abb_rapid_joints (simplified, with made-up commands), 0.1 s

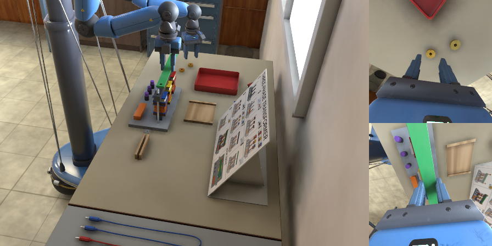R joints 12 -14 125 0 -110 92, 332 -272 985, 1 0 -100, 97 -25 1, 29. L joints -15 8 75 0 -84 121, 467 109 844, 0 0 -100, -96 -27 0, 46. Torso joints 827. Base. Camera 272 -1534 1672, 9 79 -61, 100 -8 4
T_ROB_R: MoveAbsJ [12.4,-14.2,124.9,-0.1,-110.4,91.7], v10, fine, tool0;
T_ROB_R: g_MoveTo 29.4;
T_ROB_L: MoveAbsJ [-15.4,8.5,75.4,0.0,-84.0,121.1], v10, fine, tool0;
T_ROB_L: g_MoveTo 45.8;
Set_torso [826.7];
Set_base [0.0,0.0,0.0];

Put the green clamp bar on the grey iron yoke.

T_ROB_R: MoveAbsJ [12.2,-16.0,126.1,-0.1,-109.9,92.0], v100, fine, tool0;
T_ROB_R: g_MoveTo 0.7;
T_ROB_L: MoveAbsJ [-15.4,8.5,75.3,0.0,-84.0,121.0], v10, fine, tool0;
